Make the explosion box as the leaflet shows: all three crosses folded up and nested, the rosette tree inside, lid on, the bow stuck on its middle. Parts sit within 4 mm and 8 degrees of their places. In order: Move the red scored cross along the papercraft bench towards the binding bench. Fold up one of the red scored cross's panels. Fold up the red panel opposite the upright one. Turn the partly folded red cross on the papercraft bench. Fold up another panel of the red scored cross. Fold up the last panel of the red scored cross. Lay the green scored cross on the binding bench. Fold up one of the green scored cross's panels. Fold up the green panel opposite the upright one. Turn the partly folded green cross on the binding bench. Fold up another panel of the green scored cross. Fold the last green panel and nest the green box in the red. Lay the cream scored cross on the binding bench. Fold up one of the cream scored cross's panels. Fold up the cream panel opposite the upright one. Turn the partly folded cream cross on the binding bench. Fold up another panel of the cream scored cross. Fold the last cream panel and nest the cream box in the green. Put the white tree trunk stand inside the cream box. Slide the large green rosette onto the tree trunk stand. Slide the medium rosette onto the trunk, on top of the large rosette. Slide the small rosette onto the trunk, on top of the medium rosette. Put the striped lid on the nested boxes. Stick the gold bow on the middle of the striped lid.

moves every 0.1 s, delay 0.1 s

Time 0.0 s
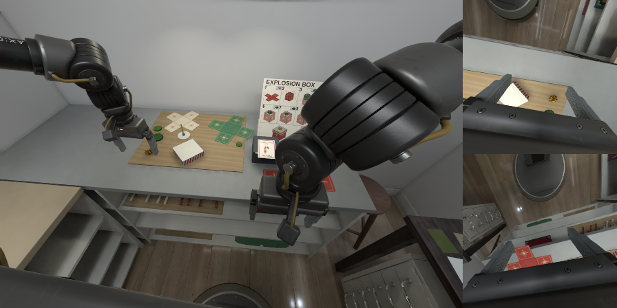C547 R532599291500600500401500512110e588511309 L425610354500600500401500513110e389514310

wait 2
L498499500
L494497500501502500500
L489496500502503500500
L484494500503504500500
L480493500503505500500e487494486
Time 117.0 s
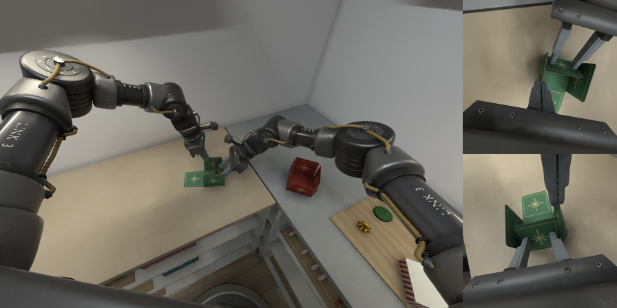C547 R491647361434574493491501600040e577570319 L478639371526597502509499400000e419542333

R489516499
R494516499
R497514500
hold
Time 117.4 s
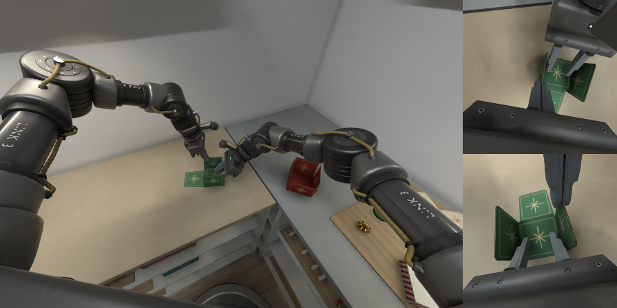C547 R487653360434574493491501600040e571574319 L478639371526597502509499400000e419542333

hold
hold
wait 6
R503497500
R508488501
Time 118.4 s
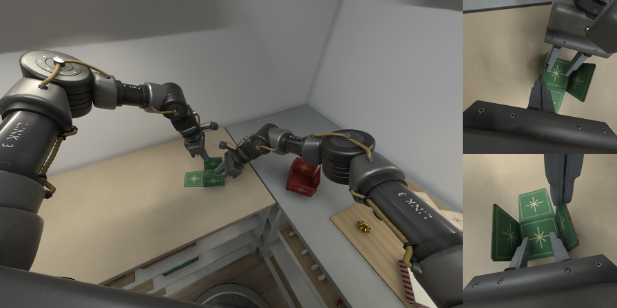C547 R487654361433574494491500600040e570575319 L478639371526597502509500400000e419542334

R517481502
R527482503
R531490502
R529497502
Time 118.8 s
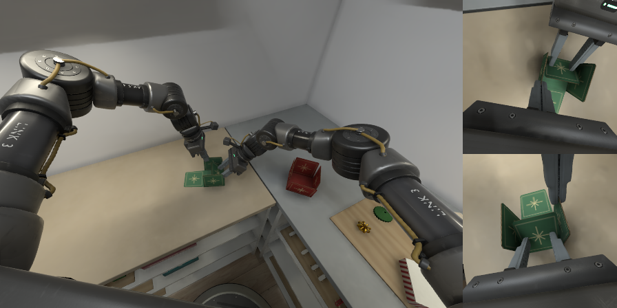C547 R493648361434574494491500600040e577571319 L478639371526597502509499400000e419542333

R520502501 L500501500500500500530
R510502501
hold
L500500500
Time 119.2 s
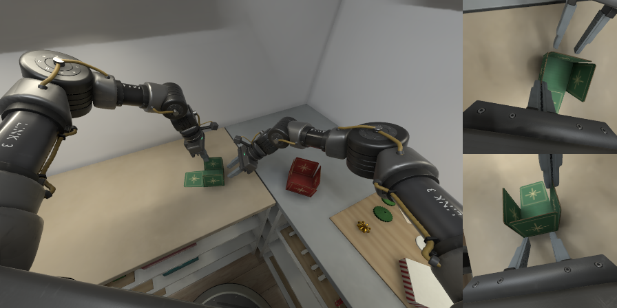C547 R501648362434574494491501600040e584570319 L478639371526597502509499400009e419542333

hold
hold
R502490496500500496497 L498493497500500499508
R505473491501500489500 L493483493500500496500
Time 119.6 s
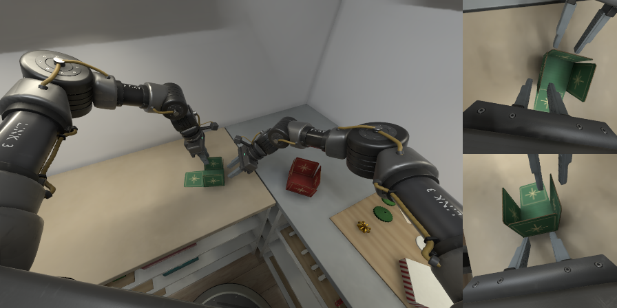C547 R501648362434574494491501600040e584570319 L478639371526597502509499400031e419542333

R503462486502500484500 L486482486501500491517e462491487
R496465482502499481500 L479494479501500487500
R488476481501499481500 L475509476501500484519
R481485482501500480500e459471504 L475518479501500483500
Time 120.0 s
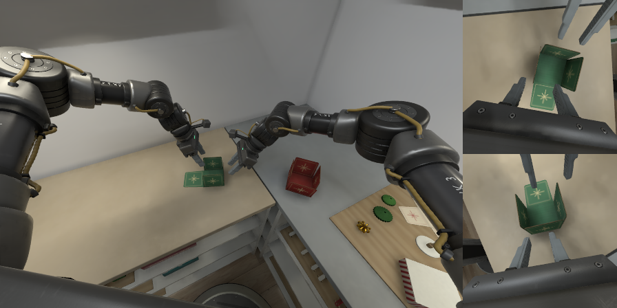C547 R502637358447585495491500600037e582556320 L474634366535594503509500400056e406539329

R479492483501500481500 L477523485501500483516
R479495484501500483500 L481526490501500483500
R486496488501500488500 L484528493501500484511
R492498493500500494500 L487527496501500485500
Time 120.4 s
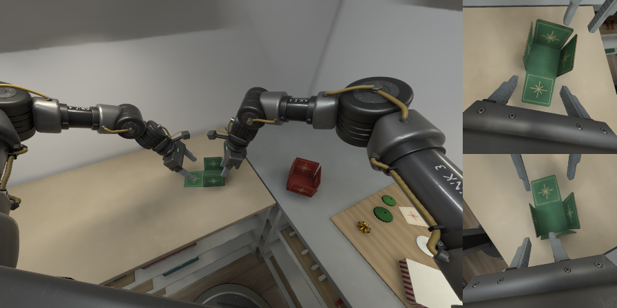C547 R495632351469595497491500600037e567546320 L466643359555584504509499400086e388551319

R498499498500500498500 L490521499501500489500
L496512500
R501500500
hold
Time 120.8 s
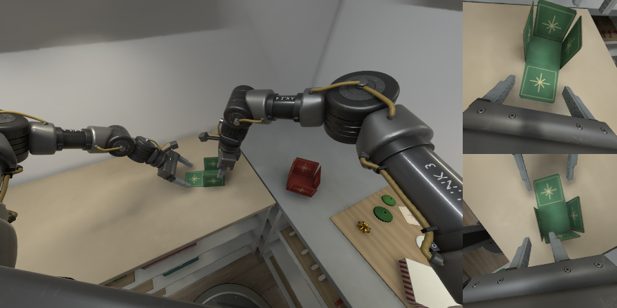C547 R493632349475597498491500600037e561545320 L461651358566575505509499400096e382561315

hold
hold
hold
L499500500
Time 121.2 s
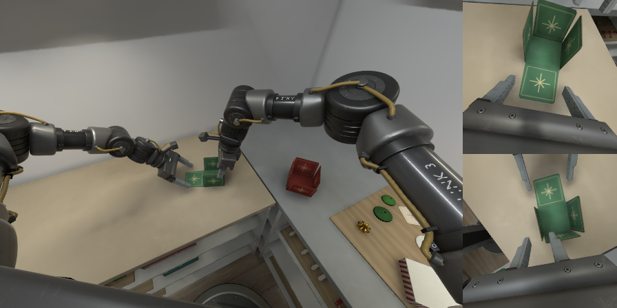C547 R493632349475597498491500600037e561545320 L461651359566575506509500400096e382561315

L499500499
hold
hold
hold
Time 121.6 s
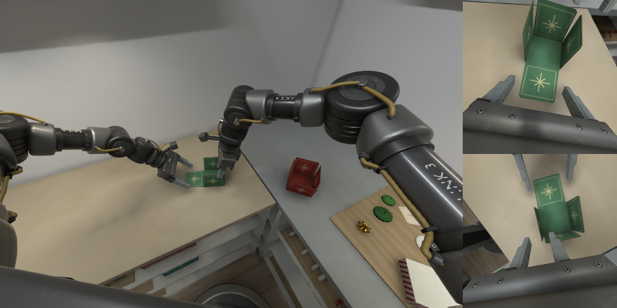C547 R493632349475597498491500600037e561545320 L461651358566575506509500400096e382561315

R499510501 L499505500
R498519501500500500485 L499509500
R498522501 L499511500
R500516503 L500509501
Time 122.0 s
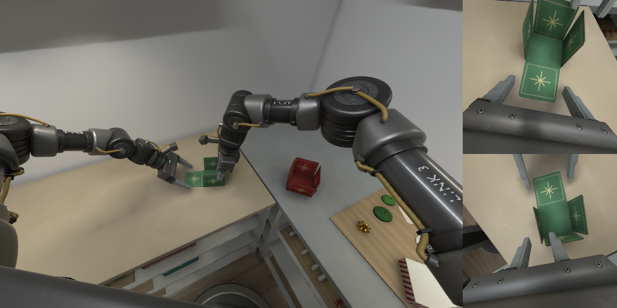C547 R493636349475597497491500600035e560547320 L461653358566575506509499400096e382562315

R501508502 L500505500
hold
hold
hold
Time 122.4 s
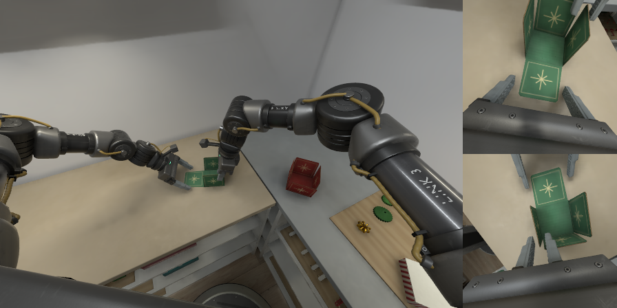C547 R493639350475597498491500600022e559550320 L461655359566575506509500400096e382563315

R500500500500500500478 L500501500500500500470
R500500500
hold
hold
hold
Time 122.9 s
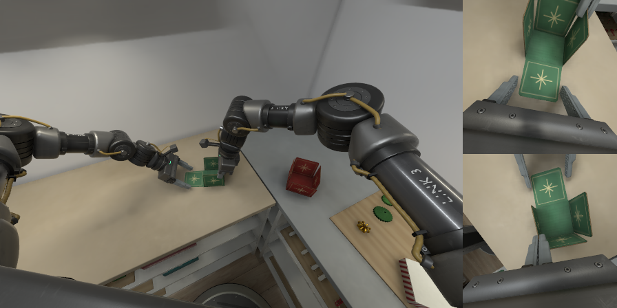C547 R493639350475597498491500600001e559550320 L461655359567574506509500400078e382563315

hold
L501499500
R500501500 L501494500
L502488500
L504482500
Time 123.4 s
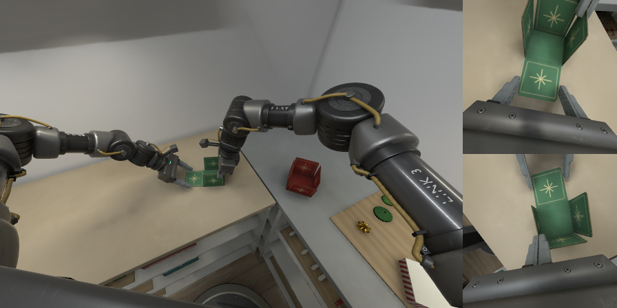C547 R493639350475597498491500600000e560550320 L461654358566575506509500400078e382563315

L508478501
L513476501
L520475502
L526478502e511488511
